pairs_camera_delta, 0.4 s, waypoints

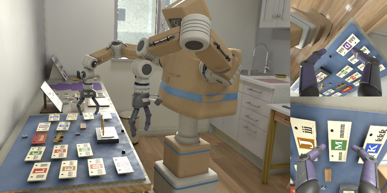R -339 97 1650, -3 97 23, 96 -3 27, 68, tips 0 -43 146, 0 42 147. L -18 127 1046, -3 97 22, -53 17 -83, 68, tips 0 43 146, 0 -42 147. Base. Camera 518, 3 -97 -22

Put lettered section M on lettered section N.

R: position x=-1 y=+14 z=+3 rotation rx=-0.2 ry=-0.1 rz=+0.3 grip=-11 thumb thumb_x=+0 thumb_y=+6 thumb_z=+0 index index_x=+0 index_y=-9 index_z=-1 | L: position x=+0 y=+1 z=+0 rotation rx=+0.1 ry=+0.0 rz=+0.0 grip=+1 thumb thumb_x=+0 thumb_y=+0 thumb_z=-1 index index_x=+0 index_y=+0 index_z=+0 | base forward=+0 left=+1 turn_left=+0.0
